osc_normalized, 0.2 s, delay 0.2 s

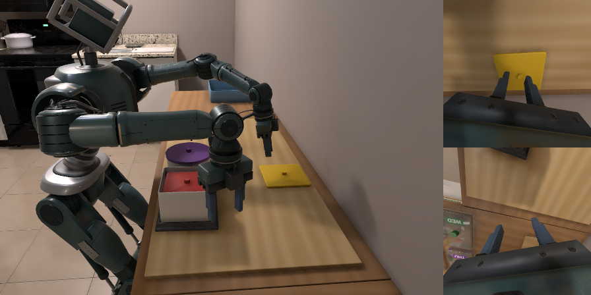R 502 -399 185, 0 0 -100, 78 62 0, 60. L 603 62 120, 18 -1 -98, 10 100 0, 32. Base. Camera 570 -1016 625, -11 90 -42, 99 12 0

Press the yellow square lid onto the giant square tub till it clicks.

[0.000, 0.000, 0.000, 0.000, 0.000, 0.000, -0.08, 0.073, 0.019, -0.081, -0.001, -0.019, -0.001, 0.41, 0.000, 0.000, 0.000]
